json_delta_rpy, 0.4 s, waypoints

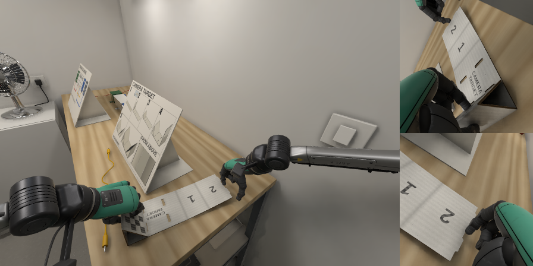R 481 -216 30, -8 3 -100, 95 32 -6, 37, tips 15 11 124, 14 82 125, 6 44 74, -10 41 66, -22 39 60. L 442 90 45, 33 11 -94, -32 95 0, 10, tips 15 -30 124, 15 -66 125, 6 -45 62, -11 -43 56, -22 -42 51. Base. Camera 153 -22 454, 83 -21 -51, -23 -97 3

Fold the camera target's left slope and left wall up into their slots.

{"right": {"position": {"x": -2.4, "y": 11.9, "z": 27.2}, "rotation": {"roll": 0.2, "pitch": 0.2, "yaw": 0.5}, "grip": 0.39, "thumb": {"thumb_x": 0.0, "thumb_y": 0.2, "thumb_z": 0.0}, "index": {"index_x": 2.4, "index_y": 0.4, "index_z": 0.3}, "middle": {"middle_x": 0.0, "middle_y": 0.0, "middle_z": -0.8}, "little": {"little_x": 0.5, "little_y": 0.0, "little_z": -0.7}}, "left": {"position": {"x": 0.5, "y": 1.8, "z": -8.2}, "rotation": {"roll": 0.3, "pitch": 0.6, "yaw": 0.1}, "grip": 0.00, "thumb": {"thumb_x": 1.2, "thumb_y": -17.1, "thumb_z": -5.0}, "index": {"index_x": 3.2, "index_y": 17.8, "index_z": -5.1}, "middle": {"middle_x": 0.0, "middle_y": -0.6, "middle_z": 0.3}, "ring": {"ring_x": -0.2, "ring_y": -0.1, "ring_z": -0.3}, "little": {"little_x": 0.4, "little_y": 0.0, "little_z": 0.0}}}
